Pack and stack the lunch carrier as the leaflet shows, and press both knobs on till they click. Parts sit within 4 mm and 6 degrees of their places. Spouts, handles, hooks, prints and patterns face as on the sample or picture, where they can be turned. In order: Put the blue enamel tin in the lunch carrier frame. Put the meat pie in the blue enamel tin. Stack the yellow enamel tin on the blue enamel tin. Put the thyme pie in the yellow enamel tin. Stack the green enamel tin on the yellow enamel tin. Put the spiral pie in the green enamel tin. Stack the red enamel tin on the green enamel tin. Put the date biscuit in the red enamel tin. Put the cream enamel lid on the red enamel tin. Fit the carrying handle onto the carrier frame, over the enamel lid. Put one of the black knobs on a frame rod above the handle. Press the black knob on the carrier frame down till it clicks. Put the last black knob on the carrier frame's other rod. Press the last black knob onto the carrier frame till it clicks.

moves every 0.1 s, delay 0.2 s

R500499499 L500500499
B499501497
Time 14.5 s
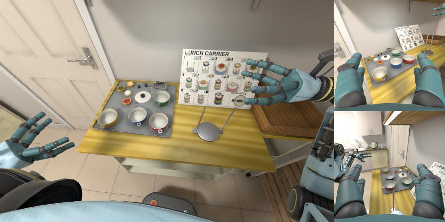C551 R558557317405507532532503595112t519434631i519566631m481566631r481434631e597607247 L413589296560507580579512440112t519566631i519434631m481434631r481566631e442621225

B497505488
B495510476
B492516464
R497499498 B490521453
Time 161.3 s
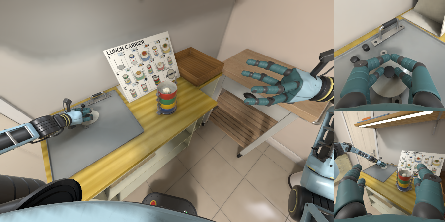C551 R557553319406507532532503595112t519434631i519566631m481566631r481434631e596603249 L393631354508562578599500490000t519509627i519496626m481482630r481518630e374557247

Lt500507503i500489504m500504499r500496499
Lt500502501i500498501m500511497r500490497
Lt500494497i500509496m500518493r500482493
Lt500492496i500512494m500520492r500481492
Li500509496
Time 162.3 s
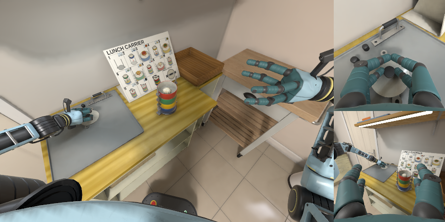C551 R557553319406507532532503595112t519434631i519566631m481566631r481434631e596603249 L393631354508562578599500490000t519510627i519495626m481482631r481518631e374557247

Lt500492497i500510496m500518493r500481493
Lt500491497i500512495m500519492r500480493
Lt500495498m500519492r500481493
Li500504498
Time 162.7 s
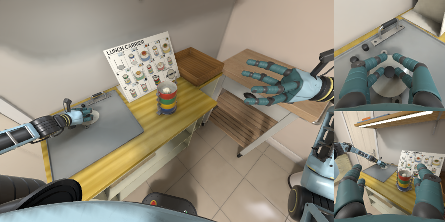C551 R557553319406507532532503595112t519434631i519566631m481566631r481434631e596603249 L394631354508562578599500490006t519512629i519491628m481482631r481519630e374557247

Lt500504502i500495502m500510497r500491497
L500497499t500508503i500489504m500504499r500497499
L501493499i500490504
L506485499501501501500t500501500i500499501m500510497r500490497
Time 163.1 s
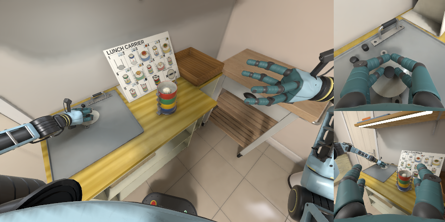C551 R557553319406507532532503595112t519434631i519566631m481566631r481434631e596603249 L394631354508562578599500490001t519511628i519494626m481482631r481519631e374557247

L514475500501503500500t500493497i500509496m500517493r500483494
L526466502500507500500t500491496i500513494m500519492r500480492
L540461505500511500500m500519492
L552459506500514500500t500498499i500504498
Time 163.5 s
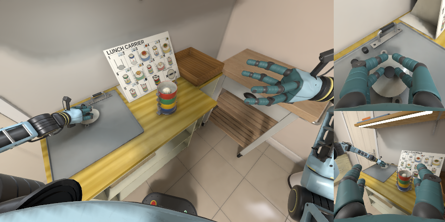C551 R557553319406507532532503595112t519434631i519566631m481566631r481434631e596603249 L396627354509561578599500488003t519511628i519492627m481482631r481519631e374555246

L560458507500516500500t500504502i500495503m500510497r500490497
L563458507500516500500t500508503i500489504m500504499r500496499
L564459507500517500500i500490504m500504499r500496499
L564459507501517500500t499500500i500499500m500511496r500489496
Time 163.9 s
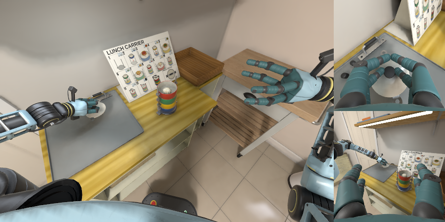C551 R557553319406507532532503595112t519434631i519566631m481566631r481434631e596603249 L410615356520562576597500475001t519511628i519494627m481482631r481519631e374550248

L564459507501517499500t500493497i500510496m500518493r500482493
L564459507500517499500t500492497i500513494m500519492r500480492
L563458507500517499500i500509496m500519492
L564458507500517500500i500504498
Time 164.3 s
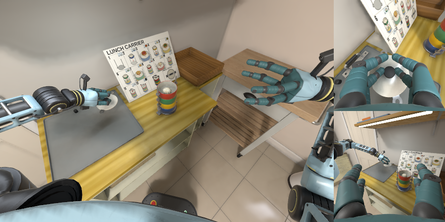C551 R557553319406507532532503595112t519434631i519566631m481566631r481434631e596603249 L430603358532562572591500459002t518511628i519493627m481482631r481519631e374548254

L564459507500517500500t500504502i500494503m500510497r500490497
L564461507501517500500t500508503i500489504m500504499r500496499
L565465507501517499500r500496499
L566469508501517499500t500499500i500499500m500511496r500489496e519504551
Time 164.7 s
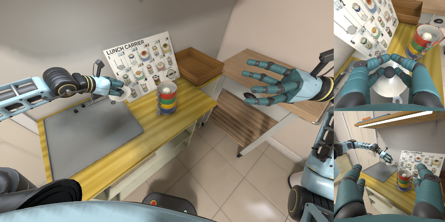C551 R557553319406507532532503595112t519434631i519566631m481566631r481434631e596603249 L449591360544562565583500444001t519511628i519494627m481482631r481519631e376550264

L568473508500517499500t500492497i500510496m500518493r500482493e524502553
L569477508500517500500t500491497i500512495m500519492r500481493
L570482508500517500500t500495498m500519492r500481493
L570487508501517500500i500504498r500482493
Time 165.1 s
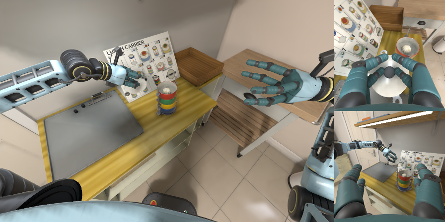C551 R557553319406507532532503595112t519434631i519566631m481566631r481434631e596603249 L469582363555562556571499430001t519510628i519493627m481482631r481519631e381553279

L570493508501516499500t500505502i500494503m500509497r500491497
L566499507501515499500t500508503i500489504m500504499r500496499
L558504506500514499500t500506502i500492503m500506498r500494498
L546507504500511500500t500499499i500501499m500512496r500488496
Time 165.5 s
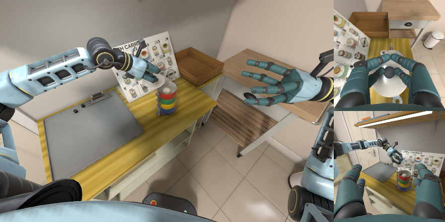C551 R557553319406507532532503595112t519434631i519566631m481566631r481434631e596603248 L491578365564562545558500419002t519511629i519493627m481482631r481519631e392553294

L532507503t500492497i500511496m500519493r500481493
L520505501t500492497i500511495m500519492
Lr500481492
Lt500499499i500503499m500517493r500482493
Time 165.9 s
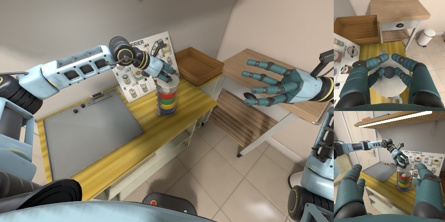C552 R557553319406507532532503595112t519434631i519566631m481566631r481434631e595603248 L505580367569562537548499412000t519510628i519494627m481483631r481519631e402555304

Lt500505502i500494503m500508497r500491497
Lt500508503i500489504m500503499r500496499
Lt500505502i500492503m500506498r500494498
L500499499t500498499i500502499m500513495r500487495
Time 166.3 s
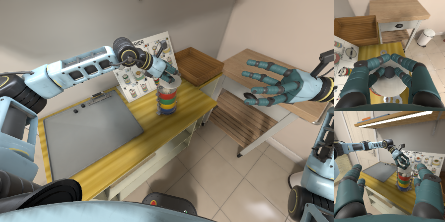C551 R557553318406507532532503595112t519434631i519566631m481566631r481434631e596603248 L506581367569562537548499412002t519511628i519493627m481482631r481519631e404555305

Lt500492497i500511495m500519492r500481493
L499499500i500511495m500519492r500481493
L496500502501501499500
L493501505501502499500i500503499m500518493r500482493
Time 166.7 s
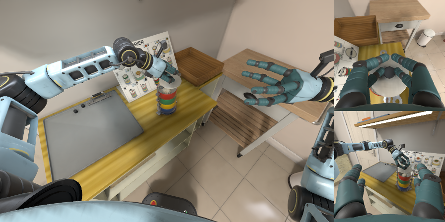C551 R557553319406507532532503595112t519434631i519566631m481566631r481434631e596603248 L506581367569562537548499412000t519510628i519494626m481482630r481518631e404555305

L489503508500503500500t500504501i500494502m500510497r500491497
L488505509500503500500t500508503i500489504m500504499r500497499
L490508507
L494512504t500501500i500499501m500511497r500490497e499503499
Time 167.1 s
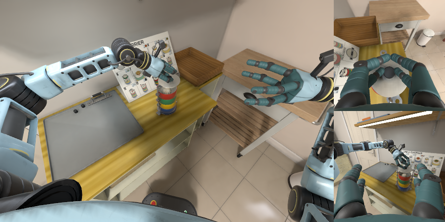C551 R557553319406507532532503595112t519434631i519566631m481566631r481434631e596603248 L505581369570562536546500411001t519511628i519494627m481482631r481518631e404556305

L497517502t500493497i500510496m500517493r500483493e499503499
L499520500t500491496i500513494m500519492r500481492
L499523499t500494498i500509496
L499522499
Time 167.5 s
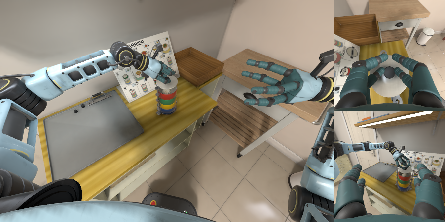C551 R557553318406507532532503595112t519434631i519566631m481566631r481434631e596603248 L503585370571561535545500411003t519511628i519493627m481483631r481519630e403557304

L499517499t500504502i500495503m500510497r500490497
L500510499t500505502i500493503m500508498r500492498
Lt500509502i500488504m500502499r500498499
Lt500512502i500484503m500495500r500505500
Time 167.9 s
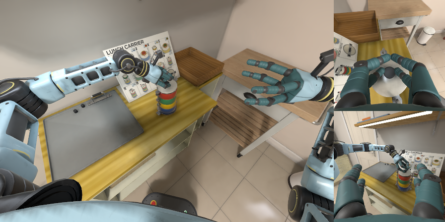C550 R556551318406507533533503594112t519434631i519566631m481566631r481434631e595601248 L502590371571561535545500410001t519511628i519494627m481482631r481519631e402557304

Lt500512502i500484503m500492500r500507500
Lm500492500r500507500
Lm500495500r500504500
Lt500501500m500498500
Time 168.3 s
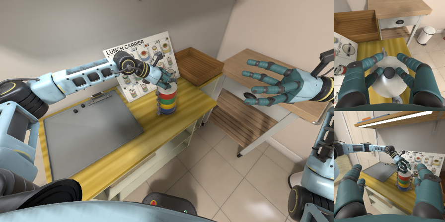C551 R557553318406507532532503595112t519434631i519566631m481566631r481434631e596603248 L503592371571561535545500411030t519524631i519478631m481477631r481524631e403559304

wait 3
L499496499
L499491499
L496482499500500501500
L491475499500499502500t500504500i500496500m500496500r500504500
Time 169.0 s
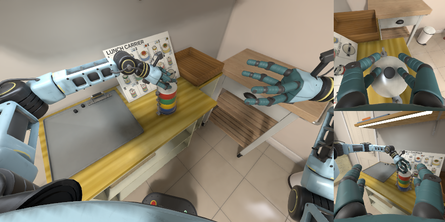C551 R557553319406507532532503595112t519434631i519566631m481566631r481434631e596603249 L503592371570562535545500411036t519526631i519474631m481474631r481526631e403559304

L478472501501498506500
L464474503502496510500m500497500
L448482505502494515500
L436489507502492519500
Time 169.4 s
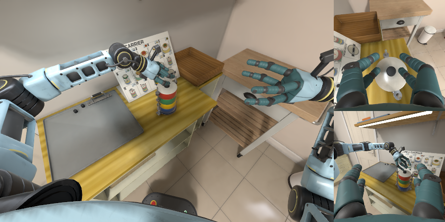C551 R557553318406507532532503595112t519434631i519566631m481566631r481434631e596603248 L499585371568564536546501411042t519529631i519471631m481471631r481529631e402557303

L429494508502491521500
L426498508502491522500
L425500508503491522500
L425504508503490522500
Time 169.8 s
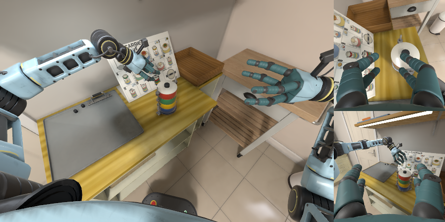C551 R557553319406507532532503595112t519434631i519566631m481566631r481434631e596603249 L480582374553574543551513415043t519530631i519470631m481470631r481530631e396552299

L425507508503490523500e486494484
L426511508503490523500e488493485
L427515509502490523500
L428519508502490523500
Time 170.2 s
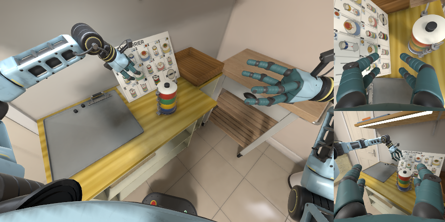C551 R557553319406507532532503595112t519434631i519566631m481566631r481434631e596603249 L458583377531581549555527421043t519530631i519470631m481470631r481530631e391550293

L430523508502490523500
L430527508503490523500
L431530508503491523500
L432532508503491523500
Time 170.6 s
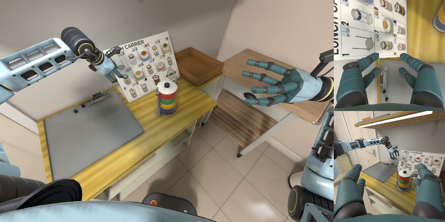C551 R557553319406507532532503595112t519434631i519566631m481566631r481434631e596603249 L438588380509584553555540426044t519530631i519470631m481470631r481530631e387550289

L437534507503491523500
L441536506503491522500
L449538505503492520500
L456540505502493517500
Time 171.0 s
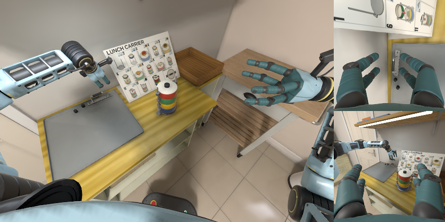C551 R557553319406507532532503595112t519434631i519566631m481566631r481434631e596603249 L415599383482581555550556434044t519530631i519470631m481470631r481530631e386552287

L465540504502495513500
L472539502
L481531501
L487523500
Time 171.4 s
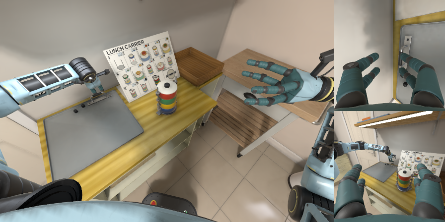C551 R557553319406507532532503595112t519434631i519566631m481566631r481434631e596603249 L402610385465576555544565439044t519530631i519470631m481470631r481530631e386554287

L494514499
hold
hold
hold
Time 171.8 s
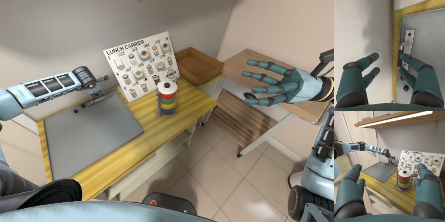C551 R557553319406507532532503595112t519434631i519566631m481566631r481434631e596603249 L397618385463574555543567439044t519530631i519470631m481470631r481530631e387557287

hold
L500499499
hold
L500502499500499501500
L500506499
L501513498
L500519498
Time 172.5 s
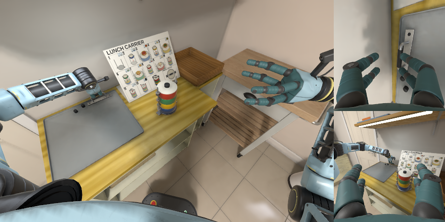C551 R557553319406507532532503595112t519434631i519566631m481566631r481434631e596603249 L397618385463574555543567439044t519530631i519470631m481470631r481530631e387557287

L500522498
L500522498500499501500
L501517498
L501511498
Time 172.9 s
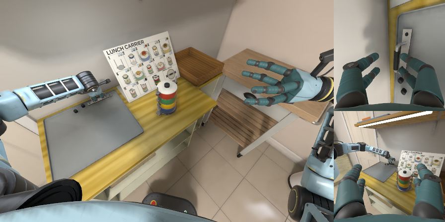C551 R557553319406507532532503595112t519434631i519566631m481566631r481434631e596603249 L397623385461574555543567439044t519530631i519470631m481470631r481530631e388558289

L500506498500500500500
hold
hold
Lt500495500i500505500m500505500r500495500
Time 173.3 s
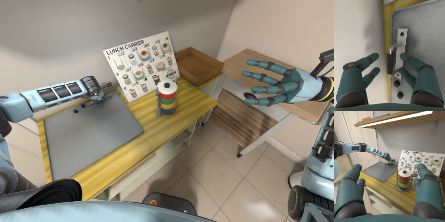C551 R557553319406507532532503595112t519434631i519566631m481566631r481434631e596603248 L397628385461574555543567440044t519530631i519470631m481470631r481530631e389560290

hold
Lt500495500i500505500
Lt500495500i500505500m500505500r500496500
Lt500495500i500505500m500505500r500496500
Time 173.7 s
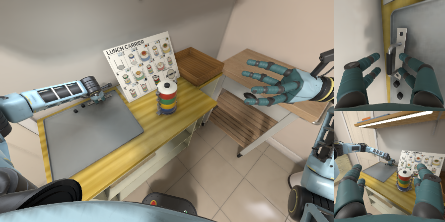C551 R557553319406507532532503595112t519434631i519566631m481566631r481434631e596603249 L397628385461574555543567439037t519526631i519473631m481473631r481527631e389560290

Lt500495500i500505500m500505500r500496500
Lt500495500i500505500m500505500r500496500
Lt500495500i500505500m500504500r500496500
Lt500495500i500505500m500504500r500496500
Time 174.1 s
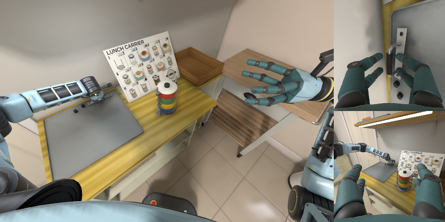C551 R557553319406507532532503595112t519434631i519566631m481566631r481434631e596603249 L397628385461574555543567439026t519520631i519479631m481479631r481523631e389560290

Lt500495500i500505500m500504500r500496500
Lt500495500i500505500m500504500r500496500
Lt500497500i500505500m500504500r500496500
Lt500501500i500501500m500504501r500496501
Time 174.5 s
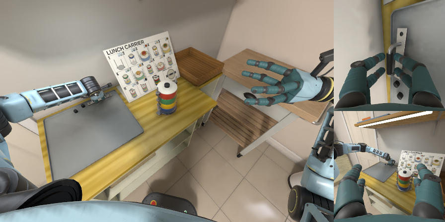C551 R557553319406507532532503595112t519434631i519566631m481566631r481434631e596603249 L397628385461574555543567439014t519514631i519485631m481483631r481518631e389560290

Lm500505500r500496500
Lm500499500r500495500
Lt500495498i500507497m500505497r500495498
Lt500489496i500516493m500515493r500487494
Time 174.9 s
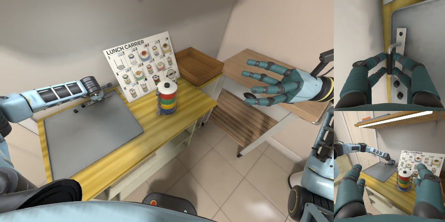C551 R557553319406507532532503595112t519434631i519566631m481566631r481434631e596603249 L397628385461574555543567440012t519514632i519486632m481487632r481514631e389560290

Lt500484493i500524488m500523489r500479489
Lt500484493i500525488m500524488r500477488
hold
hold
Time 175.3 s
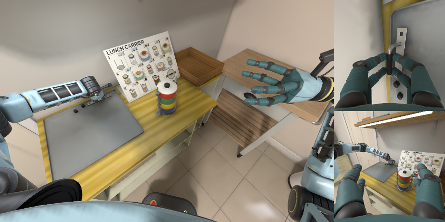C551 R557553319406507532532503595112t519434631i519566631m481566631r481434631e596603248 L397628385461574555543567439008t519512631i519488631m481488631r481512631e389560289

L501494499
L501489499
L502477497
L504467494
L509457488
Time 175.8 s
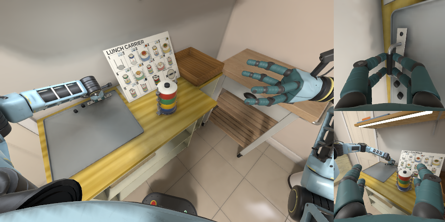C552 R557553319406507532532503595112t519434631i519566631m481566631r481434631e596603248 L397628385461574555543567439008t519512631i519489631m481488631r481512631e388560289

L515453482
L522456474500499500500
L529462467500498500500
L539470463500497500500e496492495
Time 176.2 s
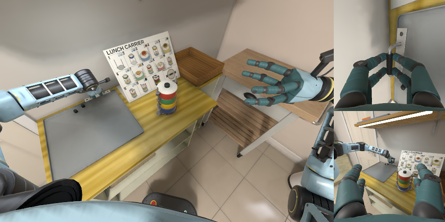C552 R557553318406507532532503595112t519434631i519566631m481566631r481434631e596603248 L399617382461574555543567439008t519512631i519489631m481488631r481512631e386557286

L547476461e500493501
L554481463500497500500e507495511
L560482467499497500500
L564481474499497500500
